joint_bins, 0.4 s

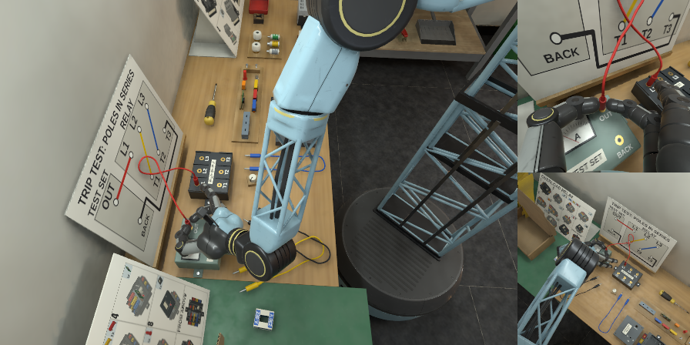R joints 38 96 26 74 48 -69 63, 724 -448 87, 17 -83 -52, -98 -20 -1, 9, tips 0 -19 158, 30 94 177, 0 14 161, -30 95 176. Torso joints 926. Camera 845 -87 872, -38 -37 -85, -70 71 1

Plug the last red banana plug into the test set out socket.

129 124 128 131 129 129 127 18 128 130 128 128 150 115 128 128 127 128 147 118 128
